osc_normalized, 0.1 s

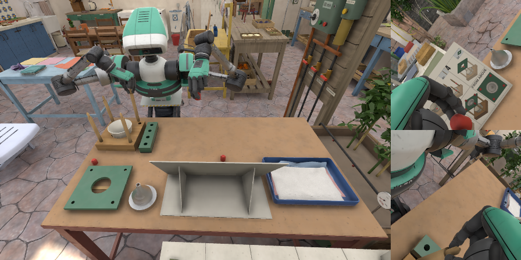R 304 -81 259, 1 -1 -100, -17 98 -1, 0, tips 15 36 124, 16 57 125, 7 45 63, -10 43 56, -22 42 51. L 480 268 325, 14 9 -99, -94 34 -11, 17, tips 16 -29 124, 24 -60 125, 6 -61 125, -10 -43 56, -22 -42 51. Base. Camera 1163 283 696, -77 -3 -63, -2 100 -3

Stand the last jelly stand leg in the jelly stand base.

[0.002, 0.000, -0.011, 0.012, -0.005, -0.001, 1.00, 0.000, 0.000, 0.000, 0.000, 0.000, 0.000, 0.000, 0.000, 0.000, 0.000, 0.000, 0.000, 0.000, 0.000, 0.000, 0.000, 0.000, 0.000, 0.000, 0.000, 0.000, 0.97, 0.007, -0.006, -0.005, 0.000, 0.000, 0.000, 0.000, 0.000, 0.000, 0.000, 0.000, 0.000, 0.000, 0.000, 0.000, 0.000, 0.000, 0.000]
